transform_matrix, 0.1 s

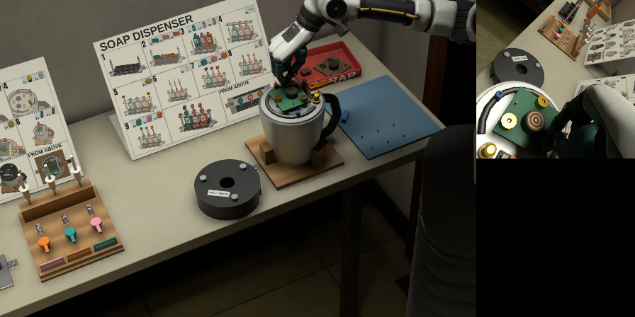R 452 -392 1005, 0 -1 -100, 83 56 -1, 0, tips 11 53 117, 19 56 124, 6 45 67, -10 41 60, -21 40 54. Base. Camera 202 1001 2150, 19 -69 -70, -98 -20 -7
matrix: -0.561 0.828 0.001 0.452 0.827 0.561 -0.010 -0.392 -0.009 -0.005 -1.000 1.005; gripper: 0.000; thumb: 0.011 0.053 0.117; index: 0.019 0.056 0.124; middle: 0.006 0.045 0.067; ring: -0.010 0.041 0.060; little: -0.021 0.040 0.054
base: 0.000 0.000 0.000

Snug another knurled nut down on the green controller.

matrix: -0.561 0.828 -0.005 0.448 0.828 0.561 -0.014 -0.394 -0.008 -0.012 -1.000 1.012; gripper: 0.018; thumb: 0.017 0.021 0.125; index: 0.015 0.068 0.126; middle: 0.006 0.045 0.073; ring: -0.010 0.040 0.066; little: -0.021 0.039 0.059
base: 0.000 0.000 -0.001
